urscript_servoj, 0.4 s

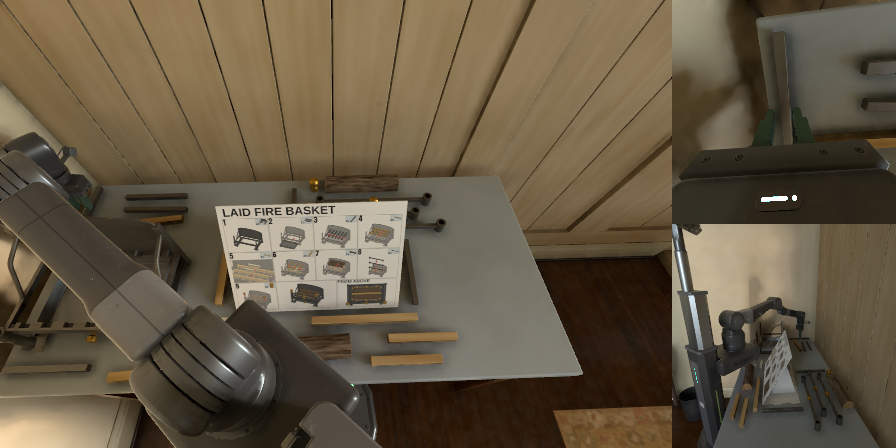R joints -2 90 16 5 69 49, 846 -23 39, 9 8 -99, -75 -65 -12, 24. Torso joints 521. Base. Camera -122 -55 810, 34 -43 -83, -78 -62 0
servoj([-0.0308, 1.5662, 0.2742, 0.0838, 1.2101, 0.8586])
rq_move(200)
set_torso([0.521])
set_base([0.000, 0.000, 0.0000])

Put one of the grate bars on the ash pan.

servoj([-0.0307, 1.6084, 0.2421, 0.0843, 1.1980, 0.8576])
set_base([0.000, 0.000, 0.0001])
